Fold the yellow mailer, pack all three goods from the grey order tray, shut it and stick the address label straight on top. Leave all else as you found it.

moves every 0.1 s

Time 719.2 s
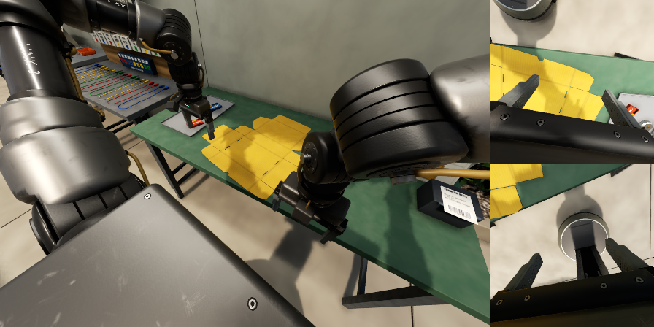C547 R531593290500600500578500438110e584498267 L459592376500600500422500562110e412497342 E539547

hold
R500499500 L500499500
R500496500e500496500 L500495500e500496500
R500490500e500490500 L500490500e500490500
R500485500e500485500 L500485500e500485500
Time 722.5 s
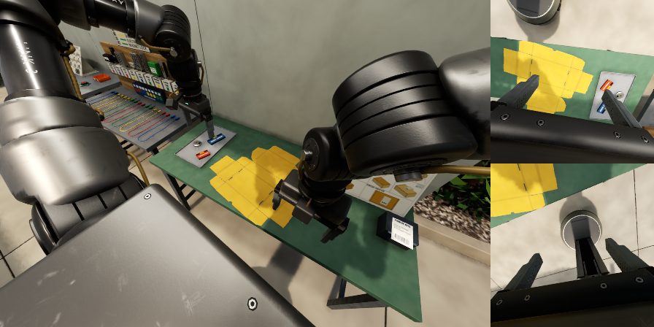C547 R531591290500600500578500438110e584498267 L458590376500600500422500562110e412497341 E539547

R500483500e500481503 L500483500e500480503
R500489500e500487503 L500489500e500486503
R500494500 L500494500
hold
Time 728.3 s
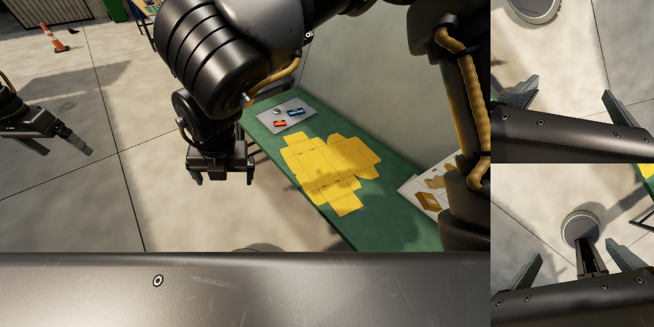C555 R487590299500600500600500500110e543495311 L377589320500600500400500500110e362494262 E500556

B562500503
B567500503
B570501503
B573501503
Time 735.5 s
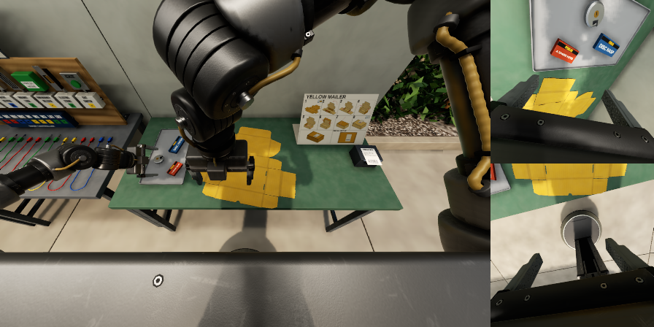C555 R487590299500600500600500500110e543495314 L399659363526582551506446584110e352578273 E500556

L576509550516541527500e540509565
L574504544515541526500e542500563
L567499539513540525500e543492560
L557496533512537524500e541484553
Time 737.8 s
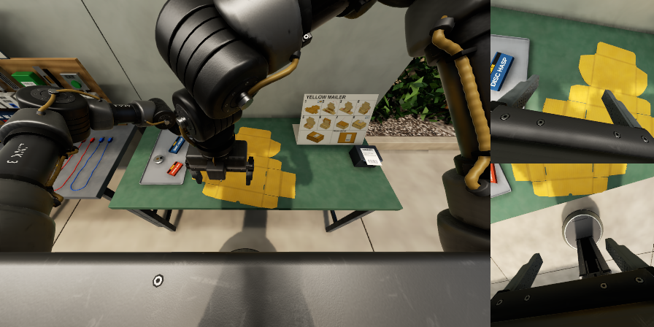C555 R486591300498600500600502495110e543496315 L447649402518579559598492480110e396559324 E500556

R485508528496528511500
R483512540494538513500
R485517552493547514500
R490523563491555515500e534542524
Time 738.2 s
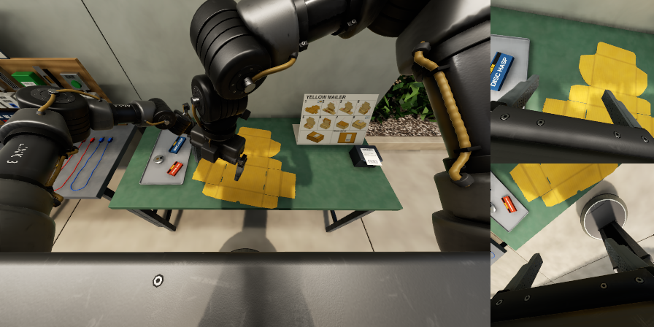C555 R480595314482598497586514451110e551507323 L447649402518579559598492480110e396559324 E500556

R498531573490561515500e538548523
R511541581488567514500e541554521
R527553587487572513500e544560518
R544565587486574512500e547561512
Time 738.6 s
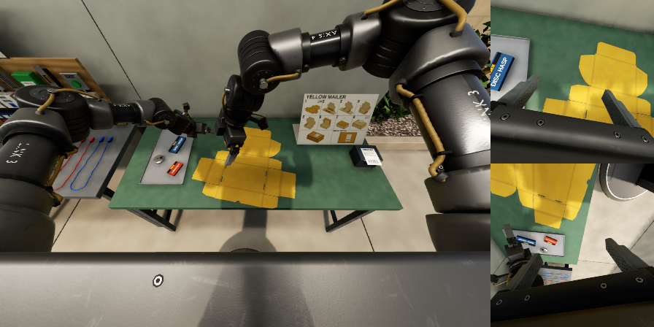C555 R483609343465594505517512402110e566526331 L447648402518579559598492480110e396559324 E500556

R562576582487575510500e545565507
R578584573488574507500e545564501
R591588559490571504500e543562495
R599588544493567502500e541558490
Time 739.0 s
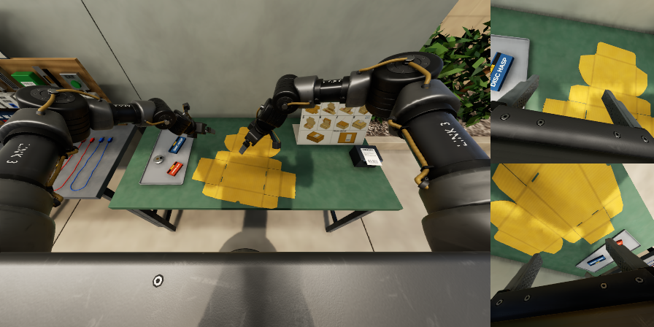C555 R510640371470593522429494430110e582550332 L447649402518579559598492480110e396559324 E500556

R601581529496561500500e537551487
R599575516498554499500e533545485
R589562506499545498500e529537484
R576550499500536497500e522529486
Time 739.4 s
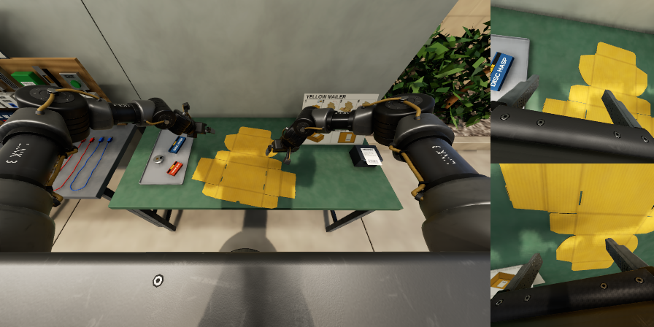C555 R546668379491594532400492495110e594567326 L447649402518579559598492480110e396559324 E500556

R557536496501526497500e516521489
R536521496501516498500e510512493
R517510498501508499500e504505497
Re501501499
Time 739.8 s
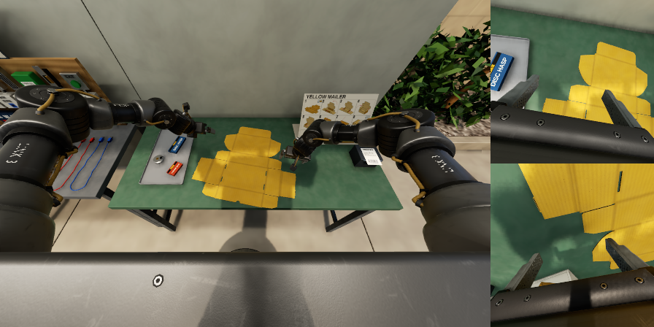C555 R562678378502594534402494520110e599573323 L447648402518579559598492480110e396559324 E500556

R500501499
hold
hold
R500508500500500500460 L500523500500500500460
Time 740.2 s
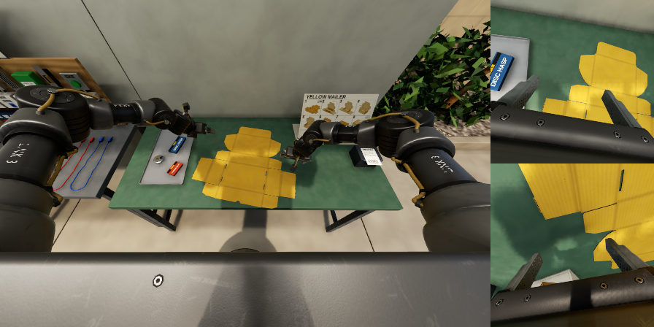C555 R563678378502594534402495521110e599573323 L447649402518579559598492480110e396559324 E500556

R500517501500500500460 L500545501500500500460
R499524501500500500460 L500563500499500500460e521543500
R499524503500500500460 L500562502500500500460e525543499
R500525502500500500460 L500563501500500500460
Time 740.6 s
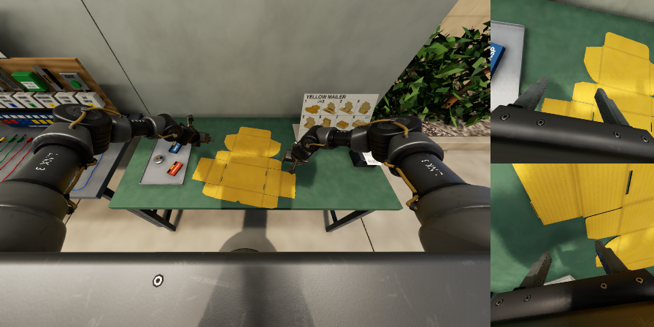C555 R563686378502594534402495521069e596579323 L447668402519579558598492480076e403572324 E500556

R501524501500500500460 L500562500501500500460
R501523500500499500460 L500562500501500500460
R500522501500499500460 L500558501501500500460
R499517501 L500542500501500500467
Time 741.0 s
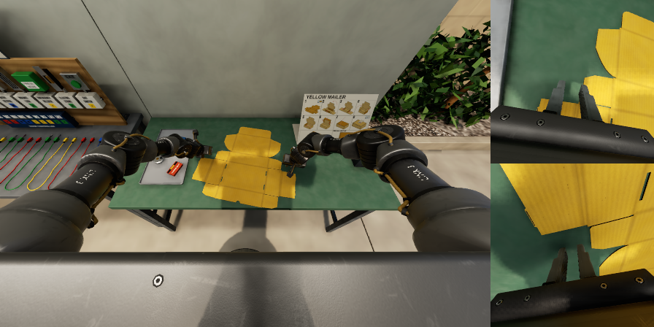C555 R563694379502594534402495520011e591585322 L446691403519579558598492480018e416592320 E500556

R500512500 L500523500
R500506500 L499508500
R500505499 L500505500
R500506499 L500506500
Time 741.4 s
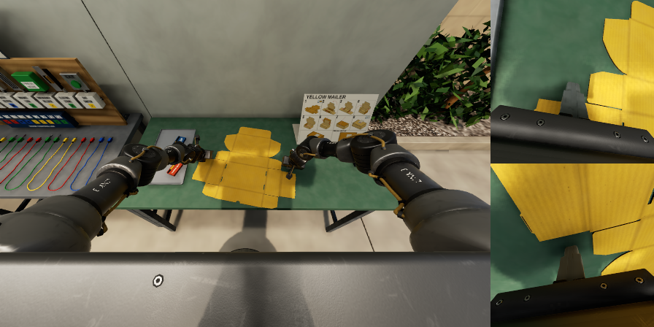C555 R563698379502594534402495520000e589588321 L446698403519579559598492480000e422599317 E500556

R501506500 L500506500
L500504500
hold
R499500500
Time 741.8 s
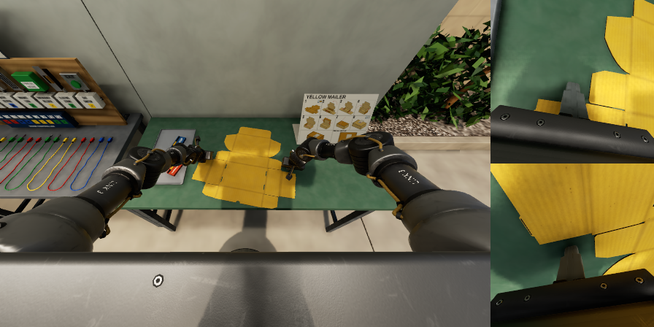C555 R563700378502594534402495520000e589590320 L446699402519579559598492480000e424601316 E500556

hold
hold
R500501500 L500502500
R500502500 L500503500
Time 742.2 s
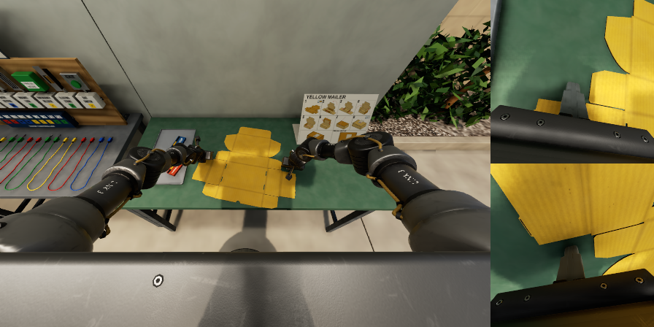C555 R563700379502594534402495520000e588590321 L446699403519579559598492480000e425601316 E500556

R500502500
L500501500
hold
hold
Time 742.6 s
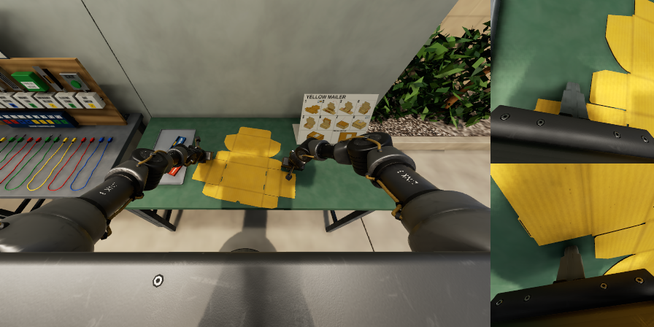C555 R563700379502594534402495520000e588590320 L446700402519579559598492480000e426602316 E500556

hold
R500502500 L500501500
R500503500 L500503500
hold
hold
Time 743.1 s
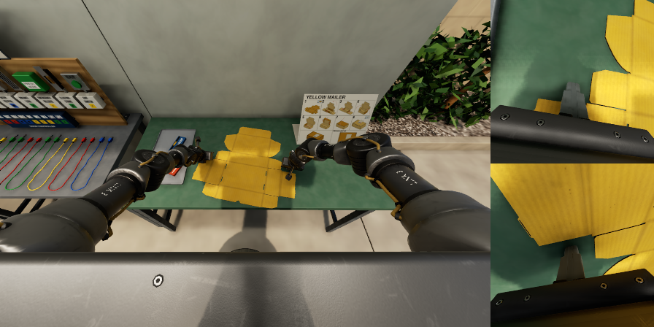C555 R563701379502594534402495520000e588591321 L446700403519578559598492480000e427603316 E500556

hold
R499501498 L499501499
R498499496 L498500497
R497499490 L497500491
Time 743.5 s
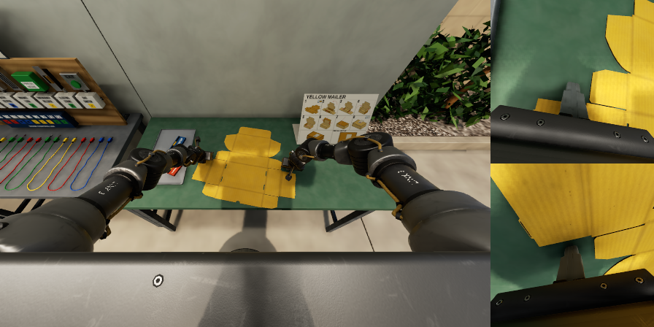C555 R562700378502594534402495520000e588590320 L446700402519578559598492480000e425602315 E500556

R496499486 L495499485
R497499483 L495500477499499500500
R498499483500498500500 L495500473499498500500
R498500483500497500500 L496500469500496500500
